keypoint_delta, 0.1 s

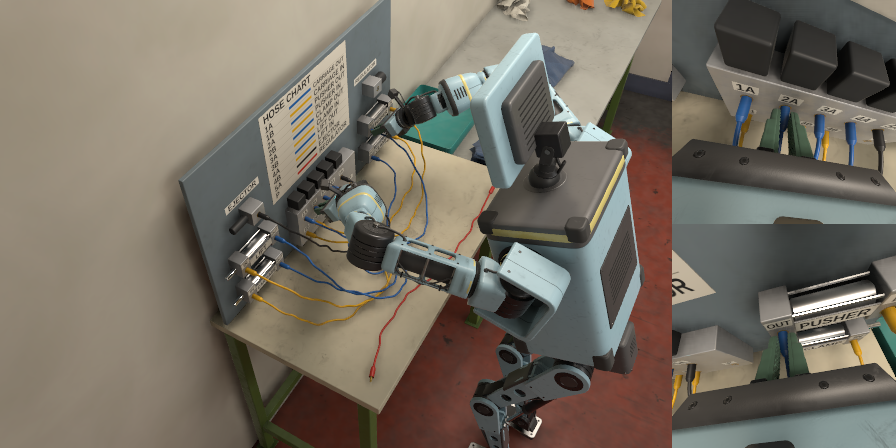R 62 1290 1651, -65 65 40, 53 1 85, 12. L -121 1342 1351, -61 65 45, 53 -9 84, 12. Base. Camera 1489, -4 72 69, 100 6 0

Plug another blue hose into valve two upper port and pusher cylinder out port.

R499499500492501487508501513 L500500500506497512490499487 B500500500
